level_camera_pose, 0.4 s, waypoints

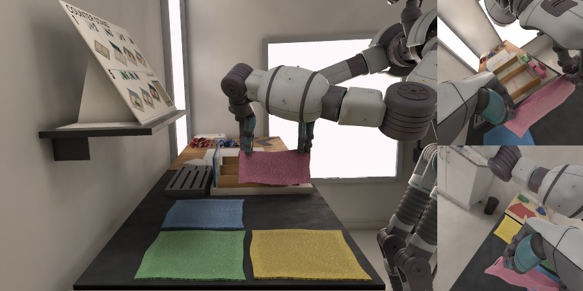R 276 225 1125, 0 100 -1, -7 -1 -100, 0, tips 21 41 154, 31 61 154, 6 63 155. L 88 222 1138, 0 100 0, -7 0 -100, 0, tips 22 -49 154, 29 -69 154, 6 -65 154. Base. Camera 434, -1 18 98, 100 4 0
R569556531500600499493499400000t500500500i500500500m500500500 L522556534500600500493500400000t500500500i500500500m500500500 B500500500

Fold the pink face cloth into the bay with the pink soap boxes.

R561554543500600499493499400000t502524492i498488495m500493497 L515554545499600500494500400000t501480492i500511496m500506497
